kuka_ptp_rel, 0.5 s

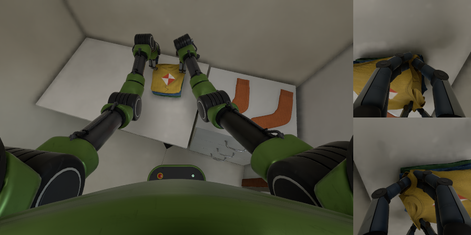R joints -17 43 52 -18 -63 -148, 737 -43 844, -6 1 -100, -98 18 6, 2, tips 0 -9 142, 12 10 145, -12 10 145. L joints -7 41 54 8 -57 168, 765 129 845, -1 1 -100, 96 -29 -1, 0, tips 0 7 146, 12 -7 147, -12 -10 146. Torso joints 590. Base. Camera 94 0 1572, 40 0 -92, 0 -100 0

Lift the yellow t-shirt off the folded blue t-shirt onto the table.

R: PTP_REL {A1 -0.39, A2 -2.15, A3 5.96, A4 -0.32, A5 -2.38, A6 -0.79}
R: GRIP(0.0)
L: PTP_REL {A1 0.17, A2 -1.98, A3 5.53, A4 0.63, A5 -2.22, A6 -0.36}
L: SET_thumb({thumb_x 0.0, thumb_y -4.7, thumb_z -3.3})
L: SET_index({index_x 0.0, index_y 3.7, index_z -1.8})
L: SET_middle({middle_x 0.0, middle_y 4.3, middle_z -2.3})
